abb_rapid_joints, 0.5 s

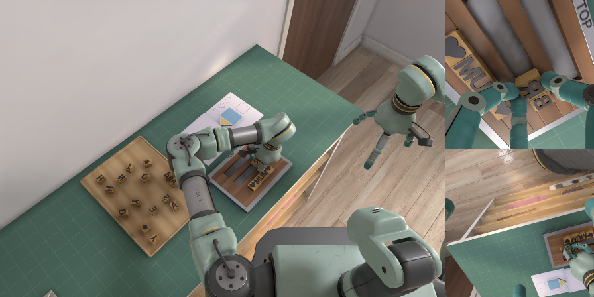R joints 111 40 -82 110 -115 131 116, 423 -181 306, 0 0 -100, 0 100 0, 142, tips 0 -82 147, 71 41 147, -71 41 147. L joints 79 24 -89 99 -145 115 85, 506 103 43, 9 12 -99, 66 73 15, 19, tips 0 34 147, 7 -6 147, -8 -5 147. Torso joints 380. Base. Camera -81 235 1046, 54 0 -84, 1 -100 1
T_ROB_R: MoveAbsJ [111.2,40.1,-82.0,109.9,-114.6,131.2,116.2], vmax, fine, tool0;
T_ROB_R: g_MoveTo 142.1;
T_ROB_R: Set_thumb [0.0,-81.8,146.7];
T_ROB_R: Set_index [70.7,40.7,146.7];
T_ROB_R: Set_middle [-70.8,40.7,146.7];
T_ROB_L: MoveAbsJ [79.4,23.7,-88.5,99.0,-145.2,115.4,84.8], vmax, fine, tool0;
T_ROB_L: g_MoveTo 18.8;
T_ROB_L: Set_thumb [0.0,34.0,147.4];
T_ROB_L: Set_index [6.7,-5.6,147.2];
T_ROB_L: Set_middle [-7.7,-5.5,147.1];
Set_torso [379.6];
Set_base [0.0,0.0,0.0];

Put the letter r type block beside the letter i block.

T_ROB_L: MoveAbsJ [77.0,25.2,-85.3,96.2,-141.0,112.8,81.3], vmax, fine, tool0;
T_ROB_L: g_MoveTo 4.4;
T_ROB_L: Set_thumb [0.0,24.5,145.0];
T_ROB_L: Set_index [3.2,-0.4,144.4];
T_ROB_L: Set_middle [-3.6,0.5,144.3];
